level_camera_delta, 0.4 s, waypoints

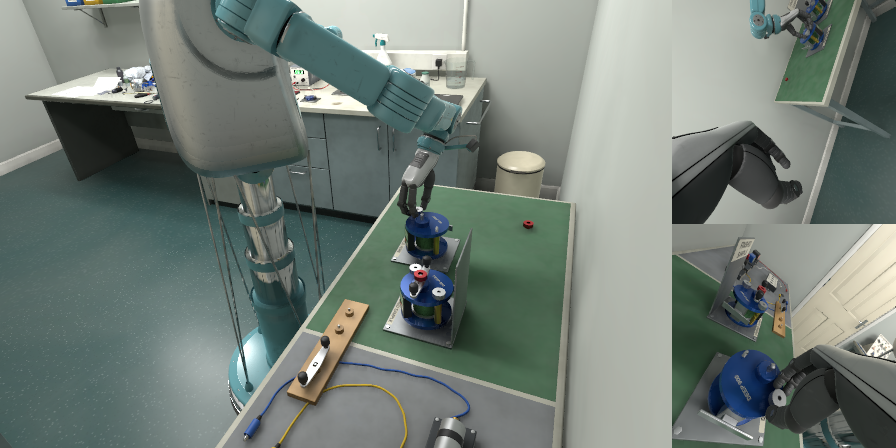R 147 555 919, 0 100 0, -76 0 -65, 24, tips 15 27 124, 24 66 126, 6 66 125. L 69 446 1499, 24 94 24, -70 0 72, 11, tips 16 -28 124, 16 -65 125, 6 -43 74. Base. Camera 656, -5 53 84, 100 9 0

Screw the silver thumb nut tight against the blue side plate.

R500501500500505500480t500508498i499494499m500495499 L500500500t500500500i500501500m500500499
